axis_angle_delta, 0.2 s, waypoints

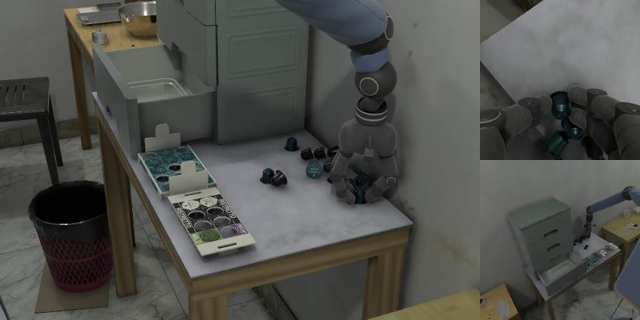R 937 -384 9, 5 11 -99, -81 59 3, 20, tips 0 -21 177, 15 19 178, -15 22 178. Base. Camera 224 -1342 695, 37 81 -46, 91 -42 0

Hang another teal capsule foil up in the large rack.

position: -0.1 -0.1 0.4; rotation: -0.33 -0.94 -0.08 0.1; gripper: 0.2; thumb: 0.0 0.5 -0.2; index: 0.0 -0.4 -0.1; middle: 0.0 -0.2 -0.1
base: 0.0 0.0 0.0
